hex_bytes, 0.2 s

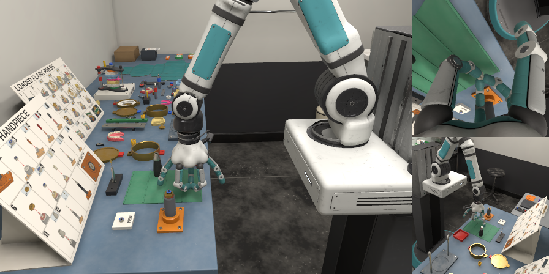R -50 531 762, 0 100 -1, 3 -1 -100, 7, tips 0 -11 131, 90 -29 145, 6 10 131, -7 9 131, -89 -29 145. Base. Camera 558, -1 44 90, 100 1 0

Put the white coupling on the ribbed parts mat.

8047F7818800800800FFF800800800800800800800800800800800800800800800800800800
